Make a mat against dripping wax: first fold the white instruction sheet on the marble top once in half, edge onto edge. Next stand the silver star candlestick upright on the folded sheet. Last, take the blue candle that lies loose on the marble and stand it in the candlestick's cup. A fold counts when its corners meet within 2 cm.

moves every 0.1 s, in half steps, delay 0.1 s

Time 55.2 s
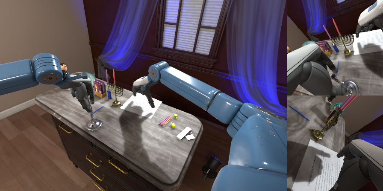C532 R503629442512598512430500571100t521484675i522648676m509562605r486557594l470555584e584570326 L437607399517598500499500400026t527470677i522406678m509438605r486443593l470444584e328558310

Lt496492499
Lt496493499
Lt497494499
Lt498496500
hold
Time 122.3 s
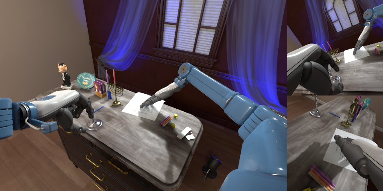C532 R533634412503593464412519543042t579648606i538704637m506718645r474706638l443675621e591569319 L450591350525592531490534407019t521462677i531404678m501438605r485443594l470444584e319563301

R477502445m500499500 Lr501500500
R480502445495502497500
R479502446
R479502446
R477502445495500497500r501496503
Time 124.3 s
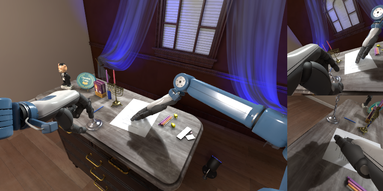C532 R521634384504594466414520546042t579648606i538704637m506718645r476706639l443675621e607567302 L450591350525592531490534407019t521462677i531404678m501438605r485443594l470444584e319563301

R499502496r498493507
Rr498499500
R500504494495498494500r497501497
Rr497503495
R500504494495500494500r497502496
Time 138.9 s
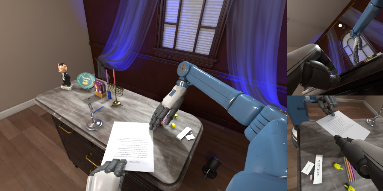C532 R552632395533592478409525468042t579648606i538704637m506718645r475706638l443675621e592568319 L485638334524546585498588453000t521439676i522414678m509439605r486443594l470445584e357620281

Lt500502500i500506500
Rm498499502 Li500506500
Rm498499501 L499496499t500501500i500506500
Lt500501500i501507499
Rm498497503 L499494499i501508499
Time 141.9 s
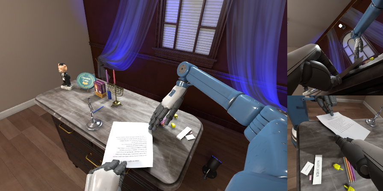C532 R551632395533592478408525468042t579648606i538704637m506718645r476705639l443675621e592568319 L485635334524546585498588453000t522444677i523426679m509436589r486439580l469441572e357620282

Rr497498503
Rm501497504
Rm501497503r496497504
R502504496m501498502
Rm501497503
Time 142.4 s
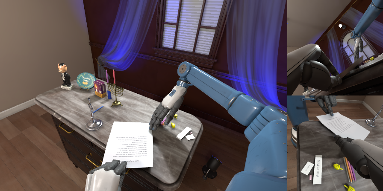C532 R551632395532592478408525468042t579648606i538704637m506718645r476705639l443675621e592568319 L485635334524546585498588453000t522444677i523426679m509436589r486439580l469441572e357620282

Rr496497503
R502504496
hold
Rr496498502
hold
hold
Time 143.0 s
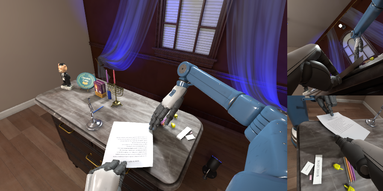C532 R551632395532592478408525468042t579648606i538704637m506717645r475705639l443675621e592568319 L485635334524546585498588453000t522444677i523426679m509436589r486439580l469441572e357620282

R502502496m501498502
hold
R502504496r496498502
hold
Rr496498502
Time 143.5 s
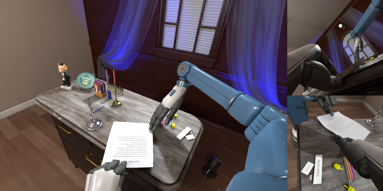C532 R552632395533592478409525468042t579648606i538704637m506718645r475705639l443675621e592568319 L485635334524546585498588453000t522444677i523425679m509436589r486439580l469441572e357620282

hold
Rr496499502 L499498499
hold
Rr496498502
Rr496499501
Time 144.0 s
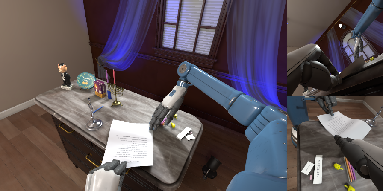C532 R552632395533592478408525468042t579648606i538704637m506718645r475706638l443675621e592568319 L485635334524546585498588453000t522444677i523425679m509436589r486439580l469441572e357620282

hold
Rr496499500
Rr496498501
hold
R500502497r496496503
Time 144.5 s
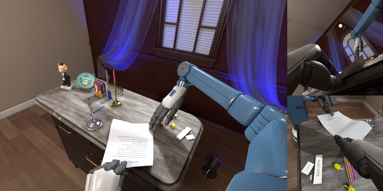C532 R552632395533592478409525468042t579648606i538704637m506718645r474707637l443675621e592568319 L485635334524546585498588453000t522444677i523425679m509436589r486439580l469441572e357620282

Rm500498503
Rr498496504
hold
hold
hold
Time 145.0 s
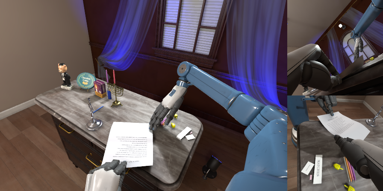C532 R552632395533592478409525468042t579648606i538704637m506718645r474705638l443675621e592568319 L485635334524546585498588453000t522444677i523425679m509436589r486439580l469441572e357620282

Rr499498503
hold
Rm500499502
Rr499497503
hold
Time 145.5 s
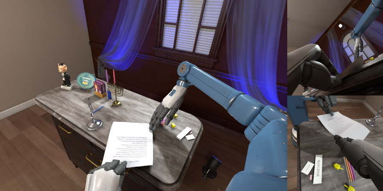C532 R552632395533592478408525469042t579648606i538704637m507718645r474706638l443675621e592568319 L485635334524546585498588453000t522444677i523425679m509436589r486439580l469441572e357620282

Rm499494506
Rm499498501r499498503
Rm499495504
Rm499500499
Rm499500500r500498503
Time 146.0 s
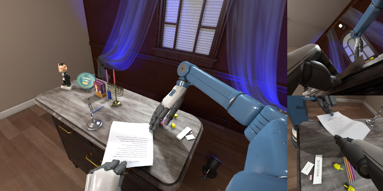C532 R552632395533592478408525469041t579648606i538704637m507717645r474705639l443675621e592568319 L485635334524546585498588453000t522444677i523425679m509436589r486439580l469441572e357620282

hold
Rr500499501
R499504496r500495505
hold
Rr499498502
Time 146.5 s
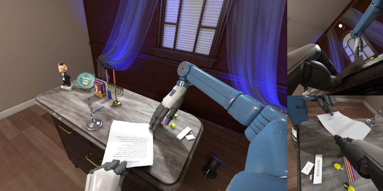C532 R552632396533592478408525469042t579648606i538704637m507718644r475706639l443675621e592568319 L485635334524546585498588453000t522444677i523425679m509436589r486439580l469441572e357620282

Rr499498502
Rm498499501
hold
hold
Rr499497503
hold
Rm498498502
hold
hold
Rm499498503
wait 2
Rr500497504
hold
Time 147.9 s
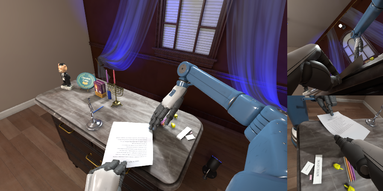C532 R552632396533592478408525469042t579648606i538704637m506718645r475706638l443675621e592568319 L485635334524546585498588453000t522444677i523425679m509436589r486439580l469441572e357620282

hold
L500490500492500500500
L500480503483500499500
L500470506476500500500e496488514
Rm498498502 L498466507472500501500e500486518
L498456510467500502500e503484521
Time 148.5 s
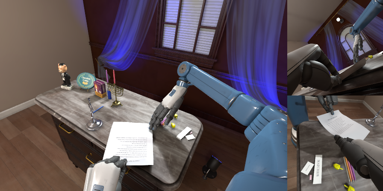C532 R552632395533592478408525469042t579648606i538704637m506718645r475706639l443675621e592568319 L485631335524559577498579439000t522443677i523425679m509436589r486439580l469441572e356618284

L499450514463498501500e507484523
L501448516462500502500e514480528
Rr499497503 L500450518462500502500e517478531
L500454521463500501500e521478532
L499456525463500501500e525476534
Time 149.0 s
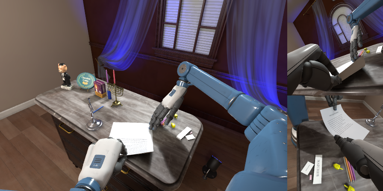C532 R551632395533592478408525469042t579648606i538704637m506718645r475706638l443675621e592568319 L485620339523582552497554416000t522443677i523425679m509436589r486439580l469441572e360613291

L500460530463500504500e526476535
L500460530462500502500e531474534
L500462530462500502500e534476534
Rr500497503 L498462531463500501500e534474534
L500464533463500501500e536472535
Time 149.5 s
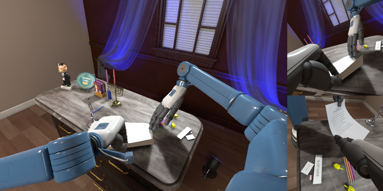C532 R551632395533592478408525468042t579648606i538704637m506718645r475706638l443675621e592568319 L485612345522595524496525403000t523443677i523425679m509436589r486439580l469441572e365609298

L500466533463500501500e529454544
L501472537463500504500e514430557
L501478543463500504500e502412562
L499484550463498501500e495408558
L499490550463500501500e496410552
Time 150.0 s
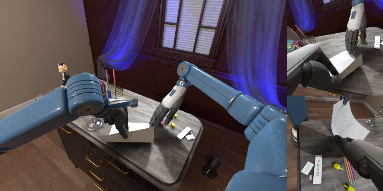C532 R551632396533592478409525468042t579648606i538704637m506718645r475706638l443675621e592568319 L486606353520597490496490401000t523443677i523425679m509436589r486439580l469441572e370594310

L499490550463500501500e497410548
L500490551463500501500e506412543
Rm498498503r500497504 L500494554462498499500e518426535
L500502557463498501500e528436528
L499518568466498501500e541452522
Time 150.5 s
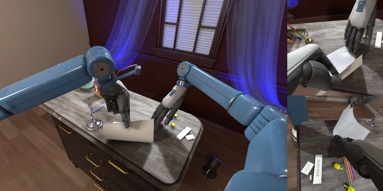C532 R552632396533592478408525468042t579648606i538704637m506718645r475706638l443675621e593568319 L486604367519586453497453412000t523443677i523425679m509436589r486439580l469441572e373569324

Rm498499501 L500532578470500500500e554454521
Rm498500500 L500546578475500499500e557448521
L499554576480498502500e561442517
L498562569487496501500e569450516
Rm498500500 L497566556e560470510
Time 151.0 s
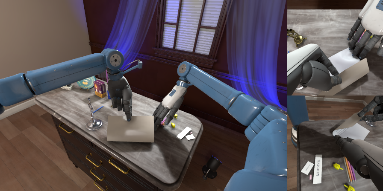C532 R552632396533592478408525468042t579648606i538704637m506719644r475706638l443675621e593568319 L487615385518572433496432427000t523443677i523425679m509436589r486439580l469441572e389555329

L496568544503498500500e551496500
L495562531e545512497
Rm499500500 L496554522
L498542518
Rm499499500 L497530511
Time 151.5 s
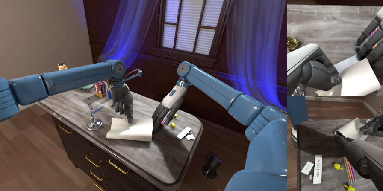C532 R552632396533592478408525469042t579648606i538704637m506719644r475706638l443675621e593568319 L487628394519571432496432427000t523443677i523425679m509436589r486439580l469441572e397555328

Rm499499499 L497516503
Rm499497502
L497500497
hold
Rm499498502r499496504
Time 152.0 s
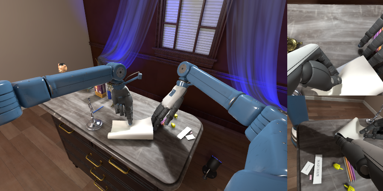C532 R552632396533592478408525469042t579648606i538704637m506717644r475706638l443675621e593568319 L487632395519572434497433426000t523443677i523425679m509436589r486439580l469441572e399557328

Rm499498503
Rm500499502 L497502497
L497506497
Rm500498503 L499506499
L499506499
L499506496
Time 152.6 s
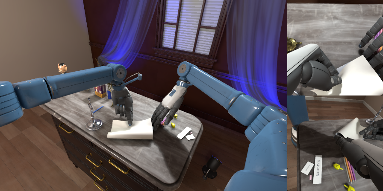C532 R552632396533592478408525469042t579648606i538704637m506718645r475706638l443675621e593568319 L487633396519572433497433426000t523443677i523425679m509436589r486439580l469441572e400557328

L499496496
hold
Rm499498502 L499498496
hold
hold
hold
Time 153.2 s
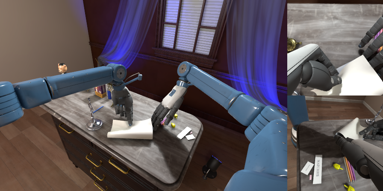C532 R551632395533592478408525469042t579648606i538704637m506717645r475705638l443675621e593568319 L487633396518572434497433426000t523443677i523425679m509436589r486439580l469441572e400557328

Rr499497503
L497500497
Rm499499502
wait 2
Rm499500500
Rm499500499
hold
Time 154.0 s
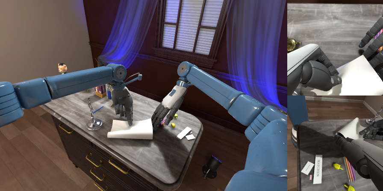C532 R552632395533592478408525469042t579648606i538704637m506718645r475705638l443675621e593568319 L487633396519572434497433426000t523443677i523425679m509436589r486439580l469441572e400558328

Rm499499500r499497504
Rm499498502
hold
hold
R506498495
R512490495m499498502
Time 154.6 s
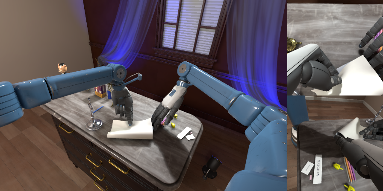C532 R552632395533592478409525469042t579648606i538704637m506718645r474706638l443675621e593568319 L487633396519572434497433426000t523443677i523425679m509436589r486439580l469441572e400558328

R520478495r500497504
R526464496m500499501
R531446496m501501499r501501499
R536436495r501502497
R529436496m501501499e508464506
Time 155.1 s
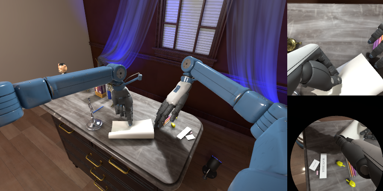C532 R560622395536591479410528468041t579648606i538704637m506717645r475704641l443675621e596563318 L487633396519572433497433426000t523443677i523425679m509436589r486439580l469441572e400557328

R520446495r500502498e507462507
R511466498e501474507
hold
hold
hold
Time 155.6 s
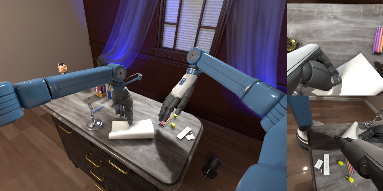C532 R563615395536591478410529468041t579648606i538704637m506717645r475706639l443675621e598557317 L487633396519572434497433426000t523443677i523425679m509436589r486439580l469441572e400558328

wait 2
Rt504497501i499498503m500499502
Rt524477514i494486515m499473521r500487512l500498502
Rt531438539i489470527m499397530r503435532l502474519
Rt504398561i486460530m501356483r508373508l515413521
Rt445376558i489462522m503383442r510373451l525388479
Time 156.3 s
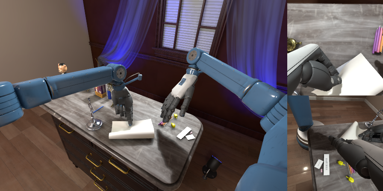C532 R563615395536591478410529468039t602624621i532690652m505679671r476685656l444668627e598557317 L487633396519572434497433426000t523443677i523425679m509436589r486439580l469441572e400558328

Rt423399533i495473513m503448438r508422429l521415448
R497496497t440440508r503478451l516469449
Rt467473496m501497490l506499477
Rt484490497m500500493r500500492l503500491
R486496494503502503500t491501500i500496501m500501495l501500494
